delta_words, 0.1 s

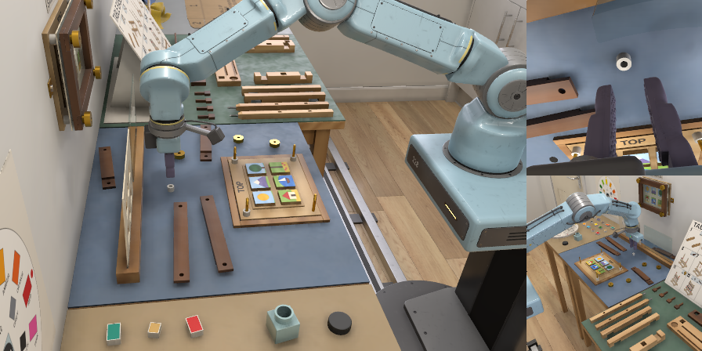R -149 583 860, 1 100 0, -16 0 99, 23. Base. Camera 640, 3 56 83, 100 -6 0

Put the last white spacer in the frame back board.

R left 1 down 12 tipaway 0 B500500500
